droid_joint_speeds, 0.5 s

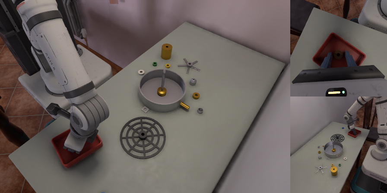R joints 14 16 124 -20 60 -30, 377 -146 24, -37 -21 -91, -48 88 0, 43. Torso joints 363. Camera 719 -205 604, -40 47 -79, 75 66 1

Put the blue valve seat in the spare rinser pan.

[0.00, -0.02, -0.26, 0.04, 0.27, -0.10, 0.61, 0.000]
